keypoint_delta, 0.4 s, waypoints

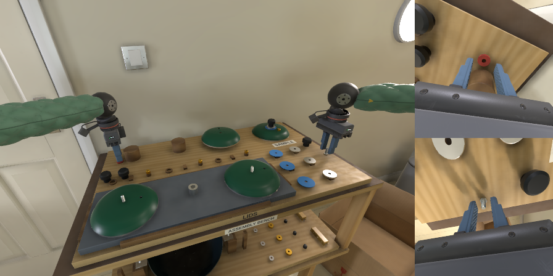R 449 406 632, 0 100 0, -28 0 96, 26. L -370 402 633, 0 100 0, -44 0 90, 41. Base. Camera 455, -2 47 88, 100 4 0

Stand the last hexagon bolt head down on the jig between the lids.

R500502500493500524507500475 L500500500 B500500500
